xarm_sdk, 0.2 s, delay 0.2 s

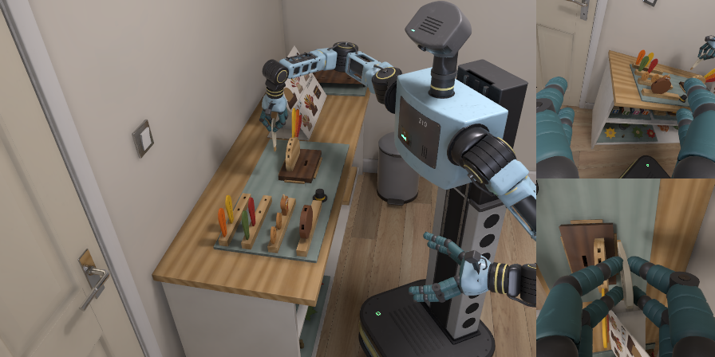R 399 -461 253, 7 -17 -98, 82 -55 15, 1, tips 19 -9 130, 19 9 130, -19 9 131, -19 -9 131. L 341 394 322, 63 -74 -23, -66 -67 35, 112, tips 19 66 131, 19 -66 131, -19 -66 131, -19 66 131. Base. Camera 824 1017 1125, -20 -79 -58, -94 32 -10
right.set_servo_cartesian([399.3, -460.7, 253.0, 171.3, 5.8, 55.0])
right.set_gripper_position(9)
right.move_thumb(18.6, -8.8, 129.6)
right.move_index(18.6, 8.5, 130.1)
right.move_middle(-18.6, 8.5, 130.7)
right.move_ring(-18.6, -8.5, 130.7)
left.set_servo_cartesian([340.5, 393.9, 321.7, 123.6, -65.5, 9.3])
left.set_gripper_position(850)
left.move_thumb(18.6, 66.1, 131.0)
left.move_index(18.6, -66.2, 131.0)
left.move_middle(-18.6, -66.2, 131.0)
left.move_ring(-18.6, 66.2, 131.0)
base.move(0.0, 0.0, 0.0)

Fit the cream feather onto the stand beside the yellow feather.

right.set_servo_cartesian([320.4, -514.1, 260.9, 175.1, 5.8, 54.6])
right.set_gripper_position(0)
right.move_thumb(18.6, -0.8, 126.7)
right.move_index(18.6, -3.6, 124.4)
right.move_middle(-18.6, -6.3, 123.8)
right.move_ring(-18.6, 7.1, 122.9)
left.set_servo_cartesian([339.9, 393.9, 321.9, 123.6, -65.6, 9.3])
